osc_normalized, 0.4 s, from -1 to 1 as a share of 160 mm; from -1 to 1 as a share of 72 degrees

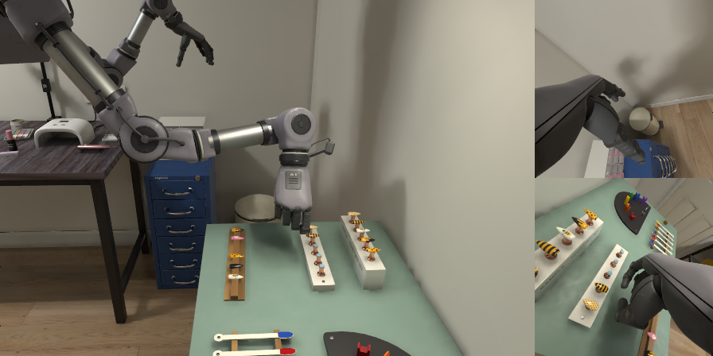R 477 -523 866, 9 20 -97, -47 -85 -22, 8, tips 15 30 109, 22 63 110, 5 44 74, -11 40 66, -27 38 59. L 523 215 1116, 0 0 -100, -100 0 0, 96, tips 15 12 123, 26 -105 124, 5 -106 125, -16 -106 122, -40 -102 103. Base. Camera 36 -1140 1331, 46 78 -42, 87 -50 2

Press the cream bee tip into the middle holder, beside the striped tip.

[-0.559, -0.090, -0.014, -0.076, 0.024, 0.091, 0.85, 0.000, 0.000, 0.000, 0.000, 0.000, 0.000, 0.000, 0.000, 0.000, 0.000, 0.000, 0.000, 0.000, 0.000, 0.000, 0.000, 0.000, 0.000, 0.000, 0.000, 0.000, -1.00, 0.000, 0.000, 0.000, 0.000, 0.000, 0.000, 0.000, 0.000, 0.000, 0.000, 0.000, 0.000, 0.000, 0.000, 0.000, 0.000, 0.000, 0.000]
